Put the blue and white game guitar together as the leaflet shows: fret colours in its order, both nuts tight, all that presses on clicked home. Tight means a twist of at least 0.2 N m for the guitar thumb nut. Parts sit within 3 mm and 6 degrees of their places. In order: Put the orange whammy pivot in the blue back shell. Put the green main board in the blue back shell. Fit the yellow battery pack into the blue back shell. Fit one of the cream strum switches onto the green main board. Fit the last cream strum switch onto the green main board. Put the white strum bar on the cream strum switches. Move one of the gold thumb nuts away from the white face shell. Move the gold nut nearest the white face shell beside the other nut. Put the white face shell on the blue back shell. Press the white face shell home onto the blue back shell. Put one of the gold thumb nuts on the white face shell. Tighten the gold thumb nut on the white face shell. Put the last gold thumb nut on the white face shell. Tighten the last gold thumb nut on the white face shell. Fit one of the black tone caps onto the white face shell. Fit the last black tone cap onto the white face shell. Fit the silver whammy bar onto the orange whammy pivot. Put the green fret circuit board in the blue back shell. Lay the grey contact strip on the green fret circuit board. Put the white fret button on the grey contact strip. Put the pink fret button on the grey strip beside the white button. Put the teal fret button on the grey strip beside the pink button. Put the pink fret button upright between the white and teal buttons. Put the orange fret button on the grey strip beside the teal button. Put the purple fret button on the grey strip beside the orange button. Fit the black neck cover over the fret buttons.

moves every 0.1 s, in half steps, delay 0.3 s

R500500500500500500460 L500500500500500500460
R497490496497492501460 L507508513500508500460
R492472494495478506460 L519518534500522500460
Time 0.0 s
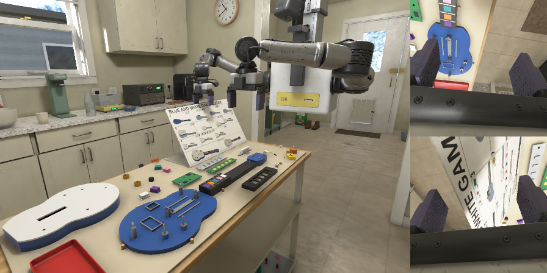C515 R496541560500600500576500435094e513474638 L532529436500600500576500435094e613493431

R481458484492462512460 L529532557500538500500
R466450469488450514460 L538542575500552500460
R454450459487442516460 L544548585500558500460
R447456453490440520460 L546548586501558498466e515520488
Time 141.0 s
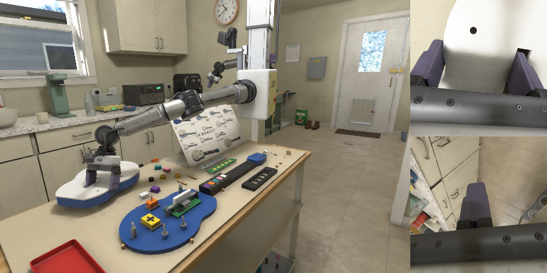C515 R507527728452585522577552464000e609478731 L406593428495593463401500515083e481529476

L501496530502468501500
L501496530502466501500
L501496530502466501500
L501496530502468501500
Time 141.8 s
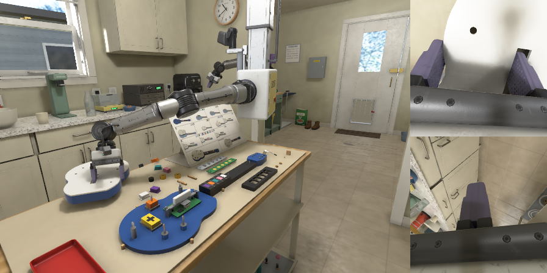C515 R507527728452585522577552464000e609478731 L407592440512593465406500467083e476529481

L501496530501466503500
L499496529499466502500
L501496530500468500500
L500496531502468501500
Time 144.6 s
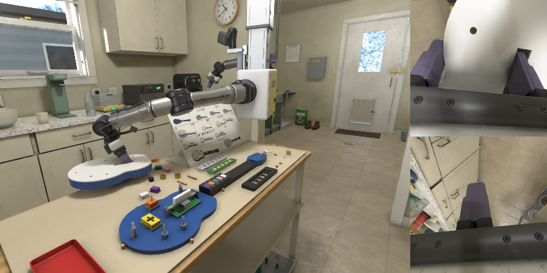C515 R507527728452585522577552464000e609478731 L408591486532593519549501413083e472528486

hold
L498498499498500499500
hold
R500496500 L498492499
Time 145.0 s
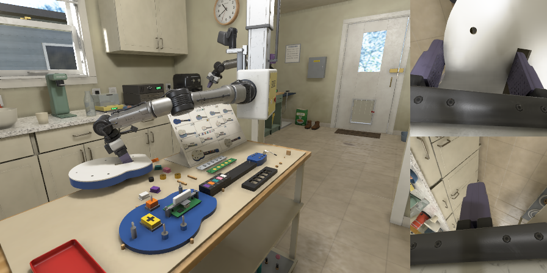C515 R507527728452585522577552464000e609478731 L408591486532593519549501413083e472528486

R500482500e500482500 L499480497e500480500
R498466499e500464500 L499464497e499462502
R498454499e500454500 L496452500e500454500
R500452500e501456498 L497448501e501454498
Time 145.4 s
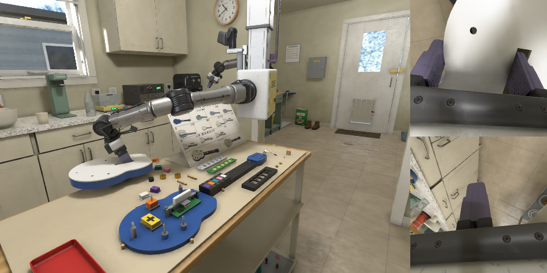C515 R507527728452585522577552464000e609476731 L408590486532593519549500413083e472526486

R500454500e501458498 L499452497e501454498
R500466500e499462502 L499464497e500462500
R498482499e499474502 L498480499e499476502
hold
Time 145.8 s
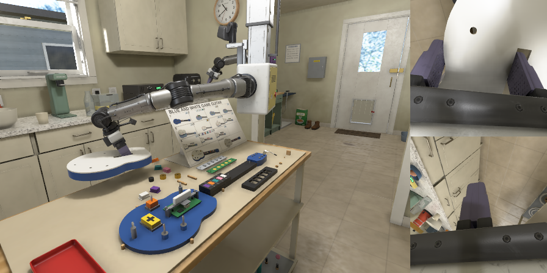C515 R507515728452585522577552464000e610467731 L408579486532593519549500413083e472516486

hold
L499496497497498501500
hold
L498496499
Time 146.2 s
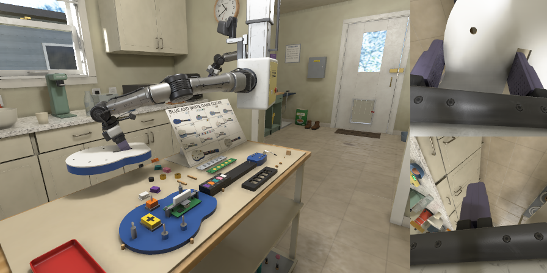C515 R507513728452585522577552464000e609463731 L408577486532593519549501413083e472514486

B498501506
B493502520
B486504537
B480506552
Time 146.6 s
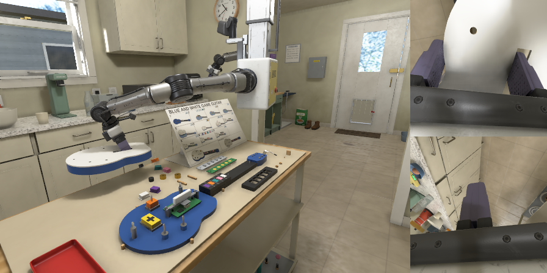C515 R507513728452585522577552464000e609463731 L408577486532593519550500413083e473513485

B477508562
B477509565
B478510563
B481510555
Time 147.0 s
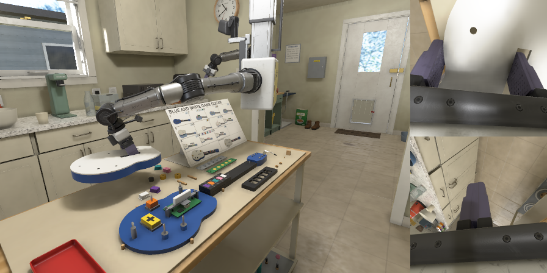C515 R494513710450585514582552476000e594463728 L433577456529593523563500422083e496513466

B485508544
B491505528
hold
hold
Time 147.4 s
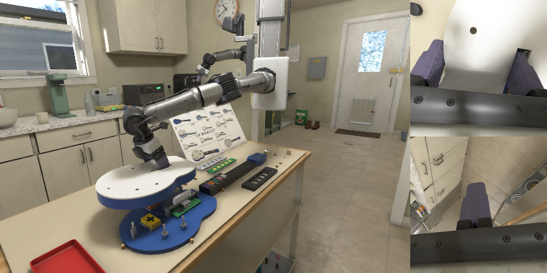C515 R482514687448585506585552490000e578463722 L465576425524593528575500434083e525513446

hold
hold
hold
hold
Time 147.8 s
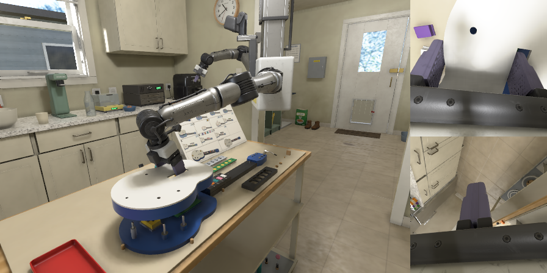C515 R481513685448585505585552492000e576463721 L468576423524593529576500435083e528513445

hold
hold
hold
L499508497
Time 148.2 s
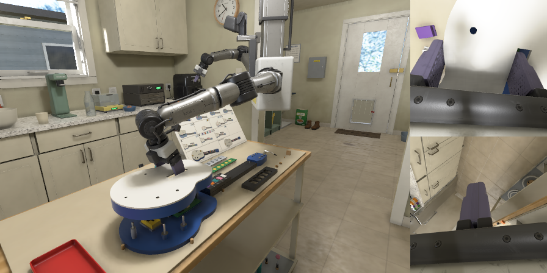C515 R481513685448585505585552492000e576463721 L468576423524593528576500435083e528513445

L499518497
L499522497
L499518497
hold
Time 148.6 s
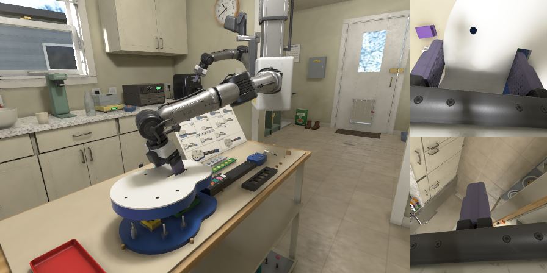C515 R481513685448585505585552492000e576463721 L468578423524593529576500435083e528514445

L498500499
hold
hold
L499498497
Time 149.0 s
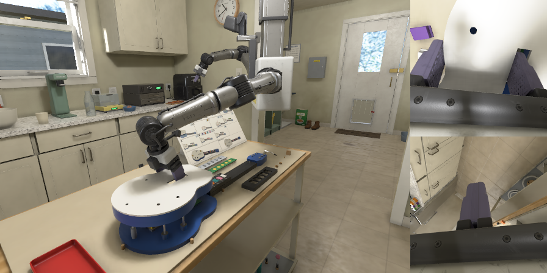C515 R481513685448585505585552492000e576463721 L468581423524593528576500435083e527516446

hold
L499504497
L498514499
L498524499497502501500
L498532499
L498532499
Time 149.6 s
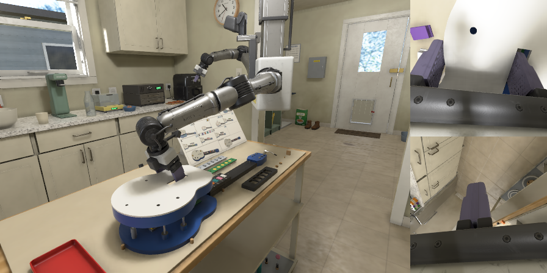C515 R481513685448585505585552492000e576463721 L468584423524593528576500435083e526517446

L499526497
L499516497
L499510497
L498506499
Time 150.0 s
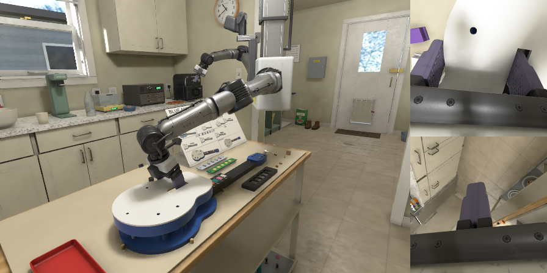C515 R481513685448585505585552492000e576463721 L468590423524593528575500434083e524520448

L498502499
hold
hold
hold
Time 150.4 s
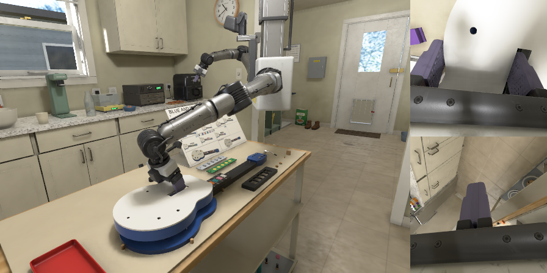C515 R481513685448585505585552492000e576463721 L468592423524593528575500434083e524522448

L499498497
hold
L497498496
hold
hold
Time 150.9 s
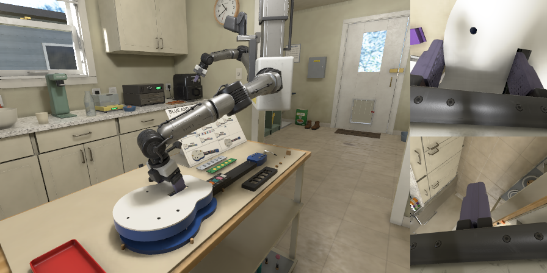C515 R481513685448585505585552492000e576463721 L468592423524593528575500434083e524522448

hold
L501500498500500500510
L500500500500500500506
hold
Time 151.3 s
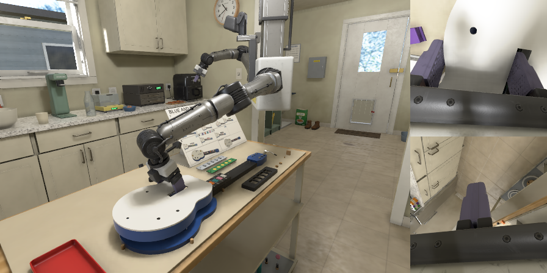C515 R481513685448585505585552492000e576463721 L468592423524593528575500434083e523522448

L500500500499500502500
hold
hold
hold
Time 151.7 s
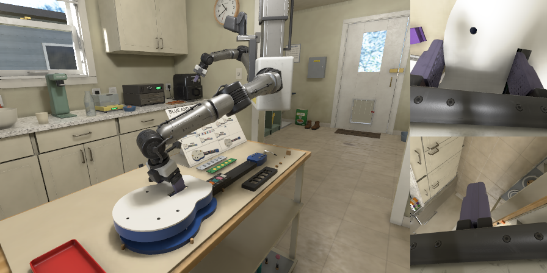C515 R481513685448585505585552492000e576463721 L468592423524593528575500434083e524522448

hold
hold
hold
L501494498
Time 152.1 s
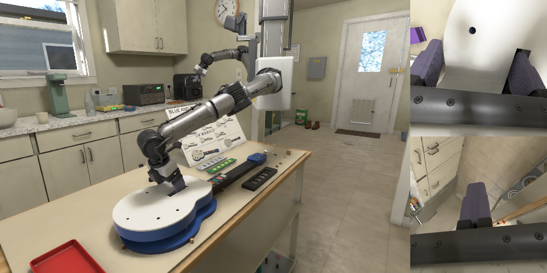C515 R481513685448585505585552492000e576463721 L468592423523593528575501434089e524522448

L501486498
L497466501503506504500
L495442506504518511500
L486434522506532519500
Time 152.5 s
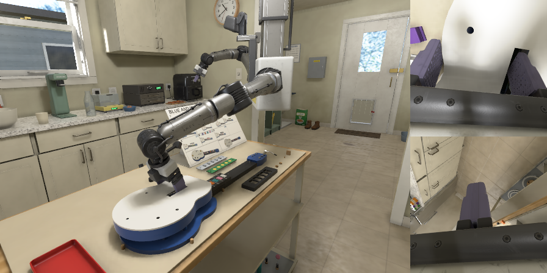C515 R481513685448585505585552492000e576463721 L468590422523593528575501434089e524521448

L473440549509546527500e529460479
L460460574509556531500
L454482587506558532500
L454498591504558531500
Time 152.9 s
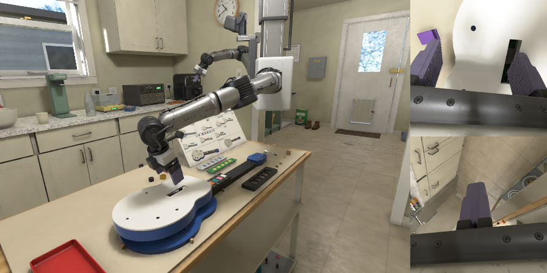C515 R481513684448585505585552492000e576463721 L465578428517595527557513419089e531513443

L454504591504558531500
L452506590503558530500
L450506589500558531500
L451506592500558531500e472496515
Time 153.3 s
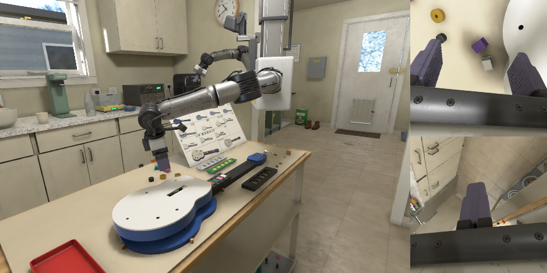C515 R481513685448585505585552492000e576463721 L456576445507596526518524405089e531512443

L453506588497556532500
L451506587495556531500
L452508590494558530500
L453506588491556531500
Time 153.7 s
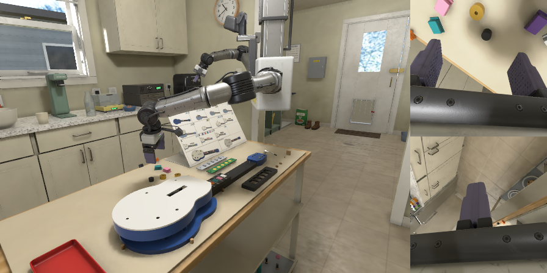C515 R481513685448585505585552492000e576463721 L445577465496597525470523408089e525512446

L455504585489554530500
L463504569490544524500
L477502546493528514500
L488502523496514507500
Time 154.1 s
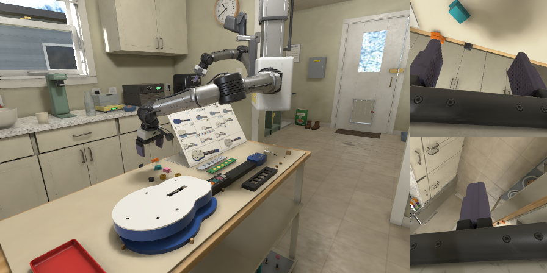C515 R481513685448585505585552492000e576463721 L435579484483596524430506429089e518514452

L496500507500506504500
hold
L500500500500500500500
hold
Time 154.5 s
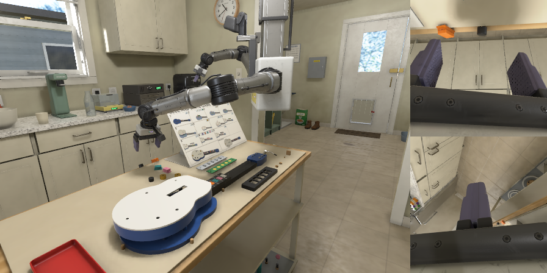C515 R481513685448585505585552492000e576463721 L430579493478595524417495444089e515514455

B500501502
B498502509
B495503519
B492505530
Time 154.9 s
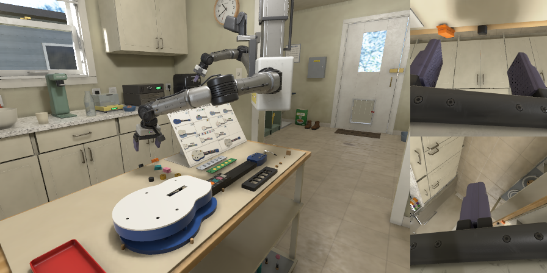C515 R481513685448585505585552492000e576463721 L430579493478595524417495444089e515514454

B490508539
B488510548
B486511555
B485514562
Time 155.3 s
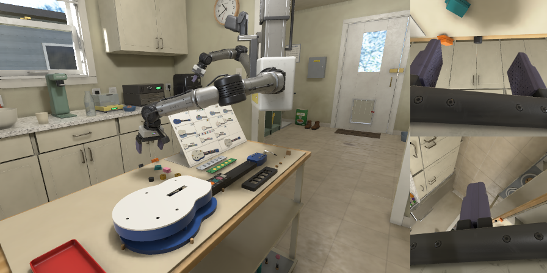C515 R475513672448585500585552499000e567463717 L441579477476595522422495437089e529514446

B484517568
B483518573
B483520577
B484522579
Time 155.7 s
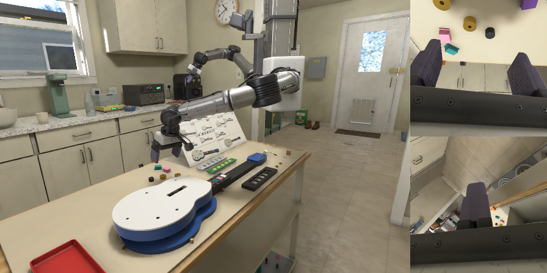C515 R468513647448585492584552513000e549463703 L465579449473595518433495426089e561514430

B485523579
B487523579
B489523577
B491523574
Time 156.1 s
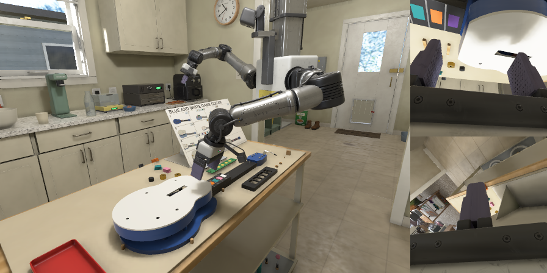C515 R463513606452585480579552532000e529463679 L507579413470595511452495412089e605514417

B493522569
B494520564
B496518557
B498516548
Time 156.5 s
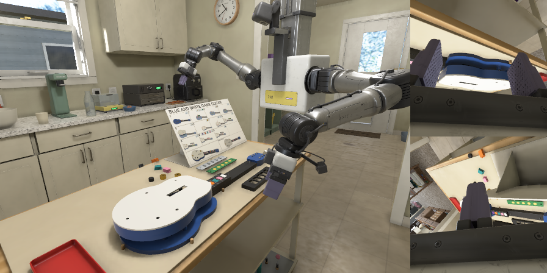C515 R467513564458585470570552549000e513463650 L554579386468595504474495404089e647514412

B498513540
B498509531
B500506522
B501503511
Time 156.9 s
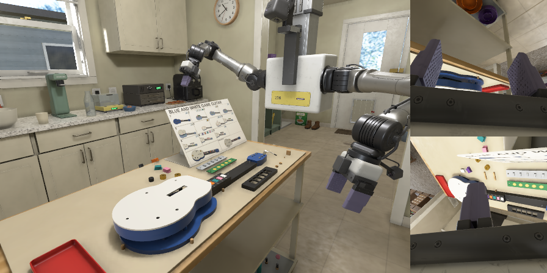C515 R475513531464585462560552561000e506463628 L592579371468595498491495401089e675514413

hold
hold
hold
hold
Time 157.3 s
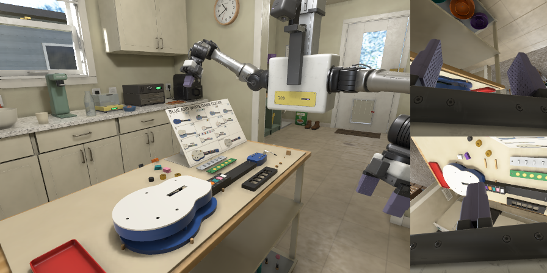C515 R477513523465585461557552563000e504463622 L601579369468595496496495400089e682514414

hold
hold
hold
R500504500 L500504500
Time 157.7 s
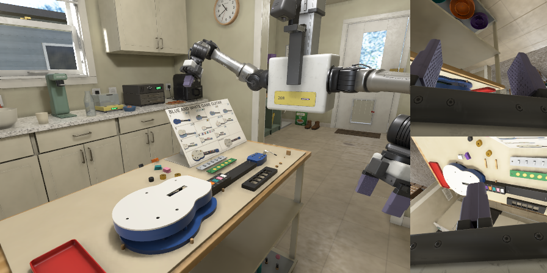C515 R477513524465585461557552563000e504463622 L601579369468595497495495400089e682514414

R500518500e500518500 L500518500e500518500
R500534500e500536500 L500534500e500536500
R502546501e500544500 L502546501e500546500
R500548500e498544499 L500548500e498544499
